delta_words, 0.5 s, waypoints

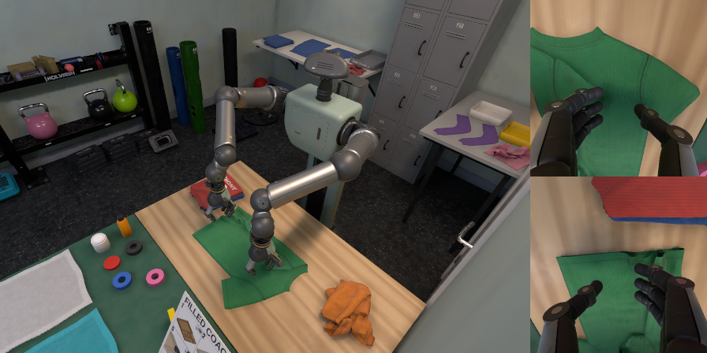R -158 954 833, 0 100 0, 75 0 67, 46, tips 0 -33 145, 23 31 147, 0 31 146, -23 31 147. L 14 954 591, -1 100 1, -75 0 -66, 45, tips 0 32 145, 23 -30 147, 0 -30 147, -23 -30 146. Base. Camera 1824, 2 66 75, 100 -3 0

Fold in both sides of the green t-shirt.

R left 3 down 3 near 3 tipaway 0 close 1t500500500i500500500m500500500r500500500 L left 3 down 3 near 3 tipaway 0 open 1t500501500i500500500m500499500r500500501 B578500498
